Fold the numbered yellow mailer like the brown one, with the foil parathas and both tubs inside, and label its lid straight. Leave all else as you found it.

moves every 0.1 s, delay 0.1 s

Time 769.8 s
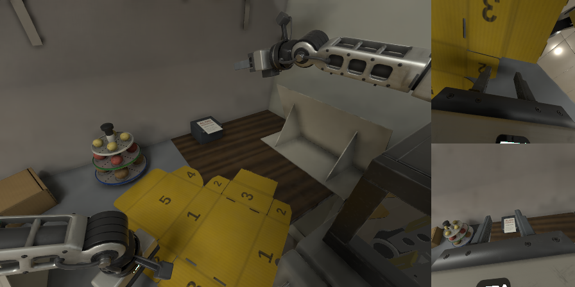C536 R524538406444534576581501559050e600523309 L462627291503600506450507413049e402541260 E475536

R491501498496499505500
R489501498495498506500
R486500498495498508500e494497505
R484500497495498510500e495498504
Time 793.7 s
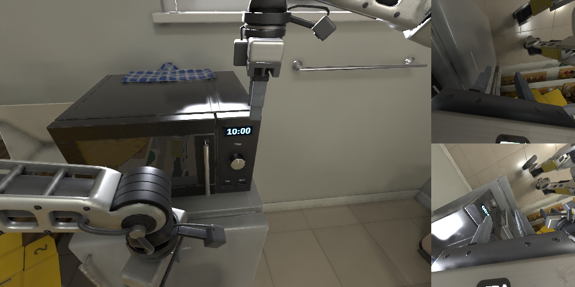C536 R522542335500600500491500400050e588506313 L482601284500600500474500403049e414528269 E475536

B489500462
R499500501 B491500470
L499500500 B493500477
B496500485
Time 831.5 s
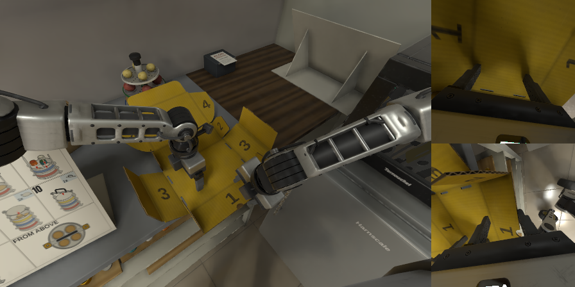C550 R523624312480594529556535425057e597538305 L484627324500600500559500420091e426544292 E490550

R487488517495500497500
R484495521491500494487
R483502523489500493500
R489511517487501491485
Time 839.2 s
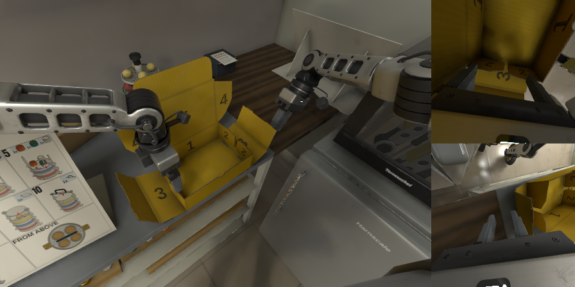C550 R549612359457584468433446449049e585541310 L471610316500600501561501420106e410532286 E490550

R476509482489500514500 L500510499
R478515484490500514492
R477514484493500509500
R477509484497500503497
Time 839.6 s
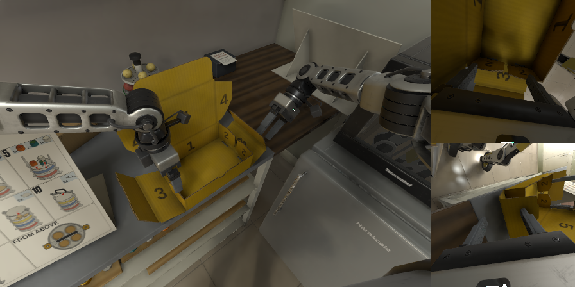C550 R539613351441567456446426459065e582548310 L471610316500600501561501420106e410532286 E490550

R482500488501500498500 L500510499
R487492491504500495500
R487490492506500493500
R485492490506500491496
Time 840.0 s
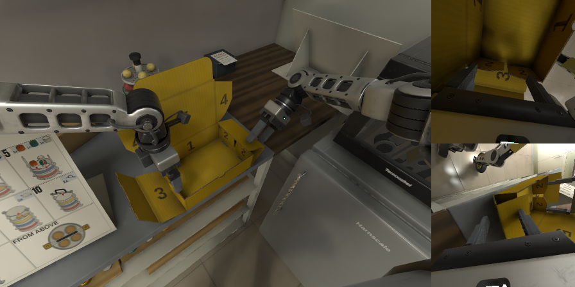C550 R531613345441568456446426459062e587547308 L471610316500600501561501420106e410532286 E490550

R483495489507500489500
R483498488509500488496
R485501490510500487500
R489504493509499486496
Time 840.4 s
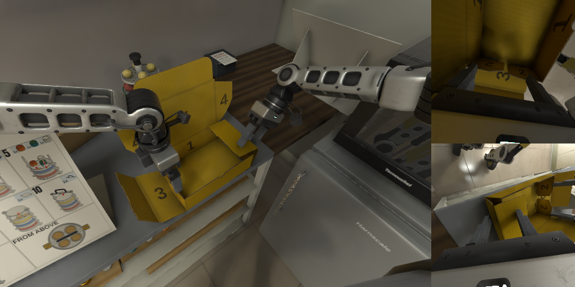C550 R524611340453581465435441452054e592540307 L471610316500600501561501420106e410532286 E490550

R495506496506498485500
R499508499503496483500
R501511499501496482500
R502512499500496482495
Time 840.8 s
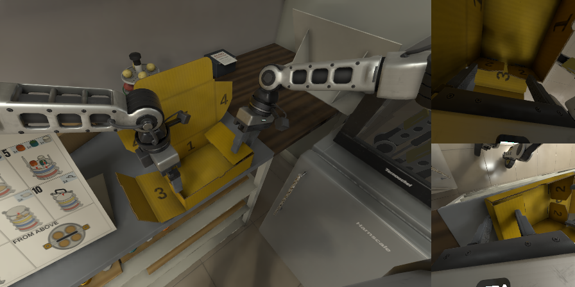C550 R522612338473592472426462444050e588535310 L471610316500600501561501420106e410532286 E490550

R502514499499497481500e469496510
R503515499499497481497e465497510
R502516499497498482500
R503516500496498482500
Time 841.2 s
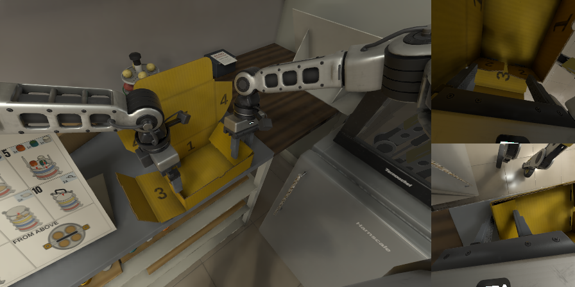C550 R522617337501596472421483441042e574533315 L471610316500600501561501420106e410532286 E490550

R504516501494499483500
R505513501494499485486
R506508502496499491500
R509506503499500496490
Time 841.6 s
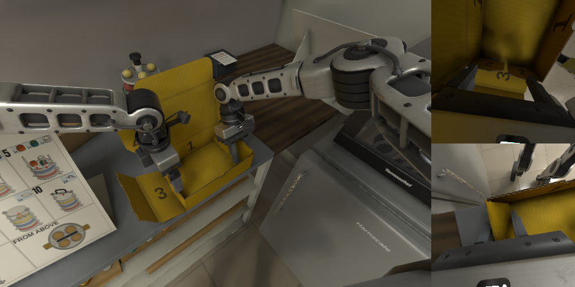C550 R523623337524590465420498440031e558538316 L471610316500600501561501420106e410532286 E490550

R511506504500500499490
R511505504499500499490
R512504505499501499490
R512504505499501499490
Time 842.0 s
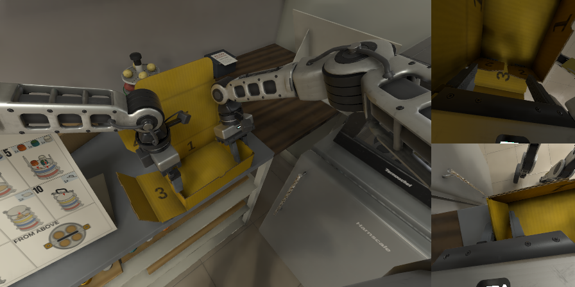C550 R524623338527590465421500439025e558539316 L472610316500600502561501420106e410532286 E490550

R511504504499501498490
R510503503499501498490
R508503503499501499490
R508503502499501499490
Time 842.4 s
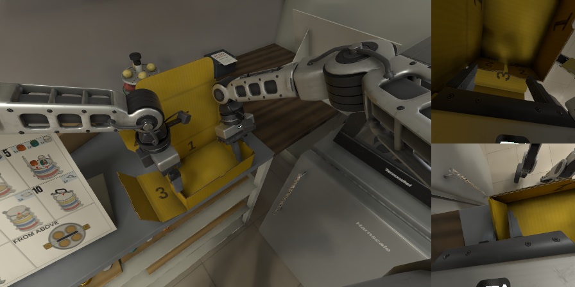C550 R525623338527590465421500439020e558539316 L472610316500600502560501420106e410532286 E490550

R508503502499501499490
R507503502498501499491
R507503501498501499492
R506503501499501499492
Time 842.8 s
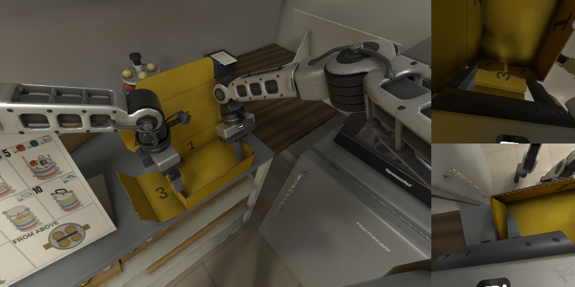C550 R526623339527590465421500439016e558539316 L472610316500600501560501420106e410532286 E490550

R506503501499501499493
R506503501499501499493
R505503500499501499494
R505503500498501499494
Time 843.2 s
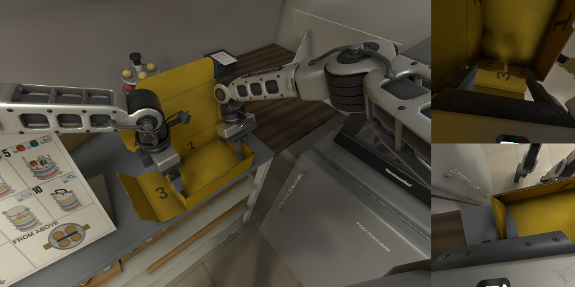C550 R526623339527590465421500439012e558539316 L472610316500600501560501420106e410532286 E490550

hold
hold
hold
hold
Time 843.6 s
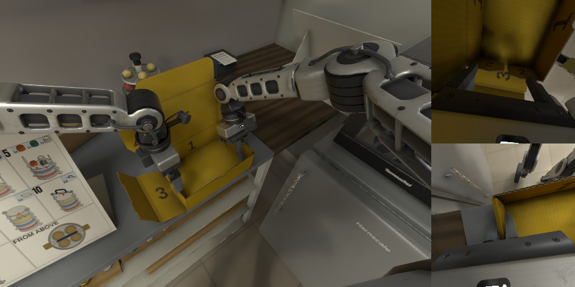C550 R526623339527590465420500440009e558539316 L472610316500600501560501420105e410532286 E490550

hold
hold
hold
hold
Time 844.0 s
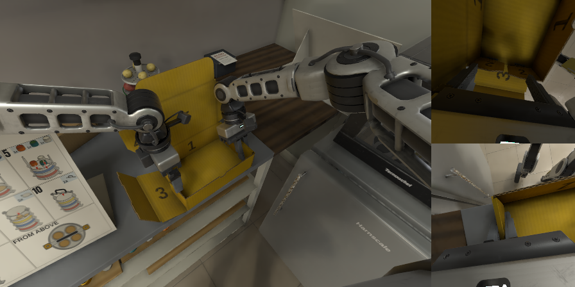C550 R526623339527590465420500440009e558539316 L472610316500600501560501420105e410532286 E490550

hold
hold
R504500500
R504499500
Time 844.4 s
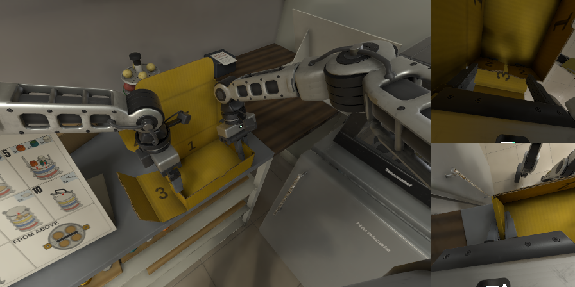C550 R526623339527590465420500440009e558539316 L472610316500600501560501420105e410532286 E490550

R504498500
R505498501
R505498501
R505498501
hold
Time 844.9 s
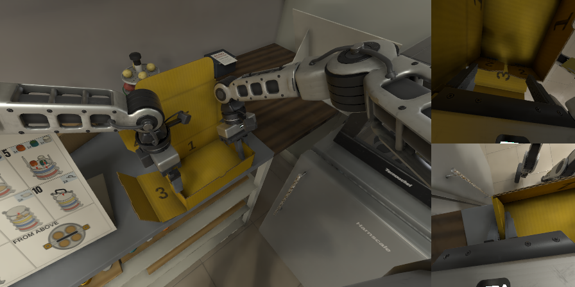C550 R526623339527590465420501440008e559539316 L472610316500600501560501420105e410532286 E490550

hold
R506501502498500500509
R507504503
R504508502
R504512502
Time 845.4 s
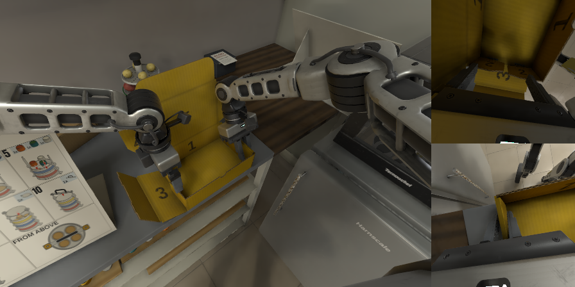C550 R527623339527590465420500439018e558539316 L472610316500600501560501420105e410532286 E490550

R504514502
R505516502
R505517501
R505517500
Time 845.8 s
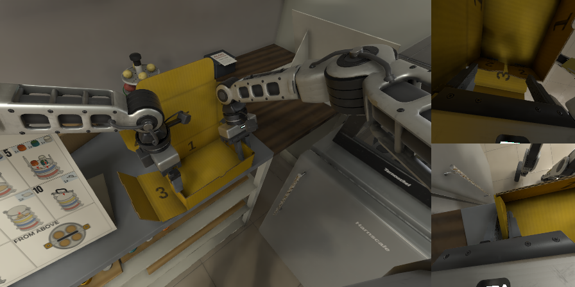C550 R527625340525591466421500439018e559540317 L472610316500600502560501420106e410532287 E490550

R506516500
hold
hold
hold
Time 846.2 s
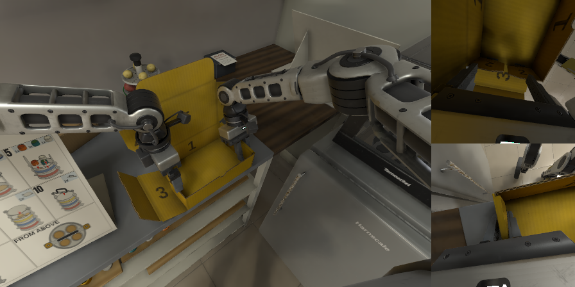C550 R527626341524592469421500439018e560540317 L472610317501600502560501420106e410532287 E490550

R506514498 L499504499
R506515498 L499497499498501501500
R506516497 L500488500500505500500
R506515496493501494496 L500480502503510500496
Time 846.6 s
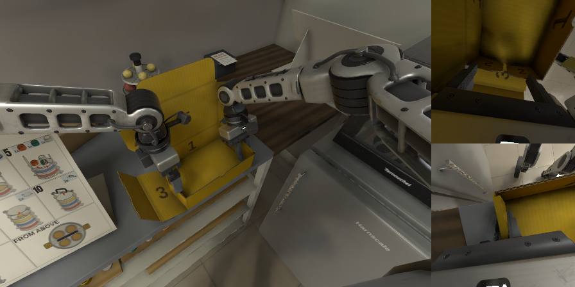C550 R527626341523592469421500439018e560540317 L471609315500600500560500420106e410532287 E490550

R503509494 L500478502504514500500
R501502492492501494483e484503500 L501478502505516499488
R500500492e484502500 L499478499505517499500
R502500493e488506499 L497479495505517499489
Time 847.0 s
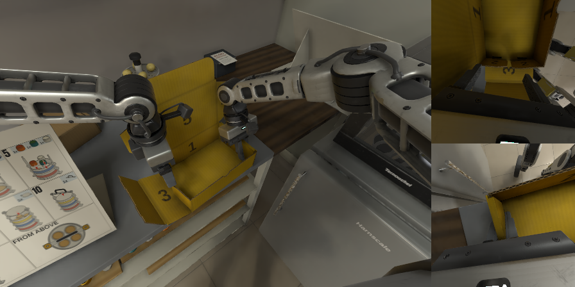C550 R526625340523592469420500440010e560539316 L472600314501600506543505410090e406526284 E490550

R511501500 L496481491506517499500
R519502508 L495484488506518499488
R524503514 L493488484505518499500
R523504514 L491493482505517499488
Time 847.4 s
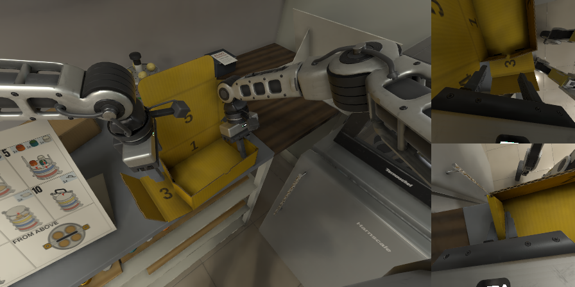C550 R529624342526590466421500439009e559539316 L470591311506599515518513403067e401521279 E490550

R516504509 L489498482505517500500
R509505502 L489501481505517500489
R505509499 L489504481505517499500
R505512499 L489507482505517499488
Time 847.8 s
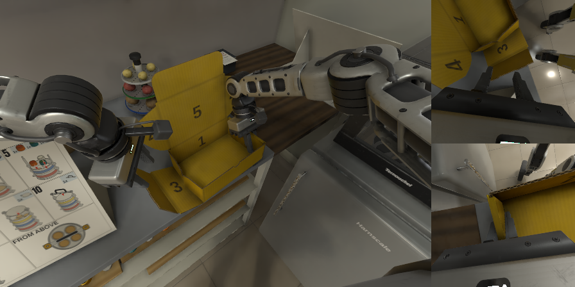C550 R534624346526590466421500438009e560540316 L466589302511597520493521403044e392521271 E490550

R505512499 L491511484505517499500
L492514486505517499489
L494518490505517499500e489509481
L496521494505517500495e492507487
